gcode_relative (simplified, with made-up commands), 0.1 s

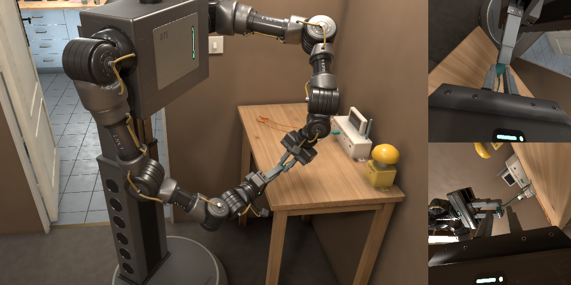R 413 145 96, 38 91 19, -31 31 -90, 30. L 427 170 106, -43 -5 -90, -87 28 40, 17. Base. Camera 721 -839 849, -41 74 -53, 87 49 0

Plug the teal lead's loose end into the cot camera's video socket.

T1 G91 G1 X-1.7 Y-5.1 Z-0.9
T2 G91 G1 X-0.2 Y0.2 Z-0.3 A0.0 B0.0 C0.0 S0.0
